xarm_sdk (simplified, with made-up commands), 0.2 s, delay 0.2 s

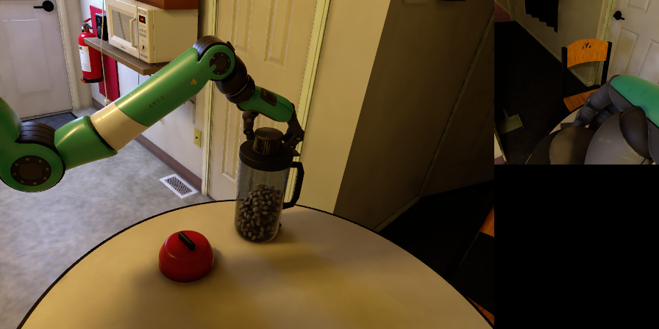R 778 -239 1045, 34 26 -91, 61 -79 0, 67, tips 23 12 153, 30 99 155, 5 99 154. Camera 147 -730 1423, 65 57 -50, 70 -71 9
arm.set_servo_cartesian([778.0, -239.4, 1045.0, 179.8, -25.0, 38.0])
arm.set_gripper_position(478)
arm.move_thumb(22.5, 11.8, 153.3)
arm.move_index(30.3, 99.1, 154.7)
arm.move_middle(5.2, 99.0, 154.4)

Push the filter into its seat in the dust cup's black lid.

arm.set_servo_cartesian([778.2, -239.2, 1057.1, 180.0, -25.0, 37.9])
arm.set_gripper_position(547)
arm.move_thumb(22.3, 6.4, 153.3)
arm.move_index(30.3, 106.4, 154.7)
arm.move_middle(5.2, 106.0, 154.4)
